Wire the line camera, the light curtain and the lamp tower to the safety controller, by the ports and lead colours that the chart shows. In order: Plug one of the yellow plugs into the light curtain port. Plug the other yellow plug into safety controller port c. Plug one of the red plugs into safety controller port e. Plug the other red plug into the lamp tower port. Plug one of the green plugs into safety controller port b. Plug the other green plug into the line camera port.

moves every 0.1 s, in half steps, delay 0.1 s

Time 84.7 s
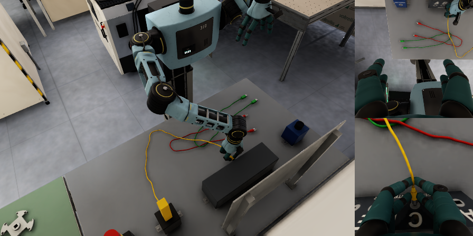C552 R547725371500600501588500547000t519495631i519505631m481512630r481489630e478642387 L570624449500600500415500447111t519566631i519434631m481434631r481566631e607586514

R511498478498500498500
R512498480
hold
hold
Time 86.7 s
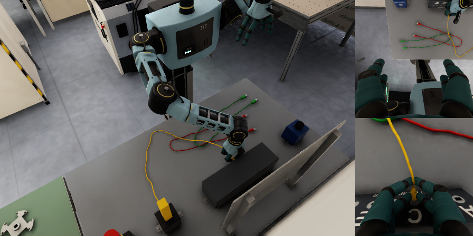C552 R548725370500600500588500547000t519495631i519505631m481512630r481489630e478642387 L570624449500600500415500447111t519566631i519434631m481434631r481566631e607586514

hold
hold
hold
hold
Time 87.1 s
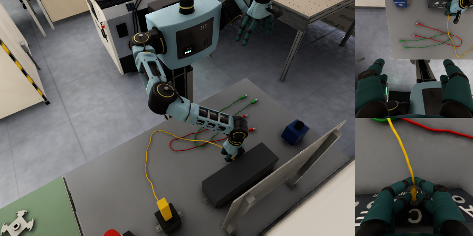C552 R548725370500600500588500547000t519495631i519505631m481512630r481489630e478642387 L570624449500600500415500447111t519566631i519434631m481434631r481566631e607586514

hold
hold
hold
hold
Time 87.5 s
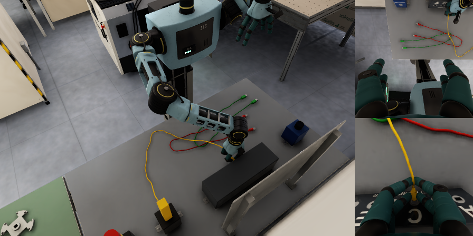C552 R548725370500600500588500547000t519495631i519505631m481512630r481489630e478642387 L570624449500600500415500447111t519566631i519434631m481434631r481566631e607586514

hold
hold
hold
hold
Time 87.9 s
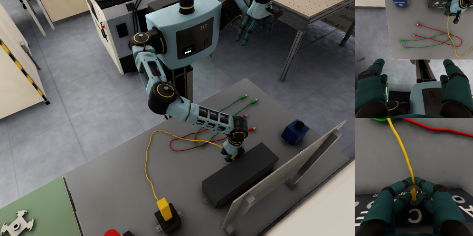C552 R548725370500600500588500547000t519495631i519505631m481512630r481489630e478642387 L570624449500600500415500447111t519566631i519434631m481434631r481566631e607586514

hold
hold
hold
hold
